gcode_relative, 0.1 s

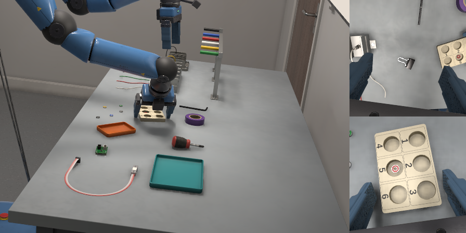R 598 -76 22, -9 58 -81, 99 15 0, 94. L 646 117 210, 12 -5 -99, -33 -94 1, 94. Camera 540 -1830 646, 7 94 -34, 99 -4 11

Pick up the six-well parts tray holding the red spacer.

T1 G91 G1 X-0.5 Y-0.1 Z0.7 A0.0 B0.0 C0.0 S54.0
